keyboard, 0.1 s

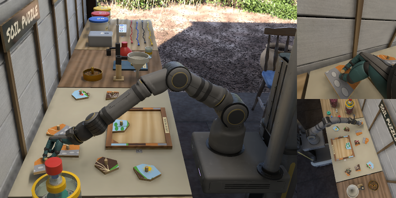R -328 718 910, -46 73 -51, -74 0 67, 2, tips 13 27 105, 14 47 106, 6 37 55. Base. Camera 1630, 1 46 89, 100 -3 0

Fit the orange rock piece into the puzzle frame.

> r1 x2 middle 0 1 -1
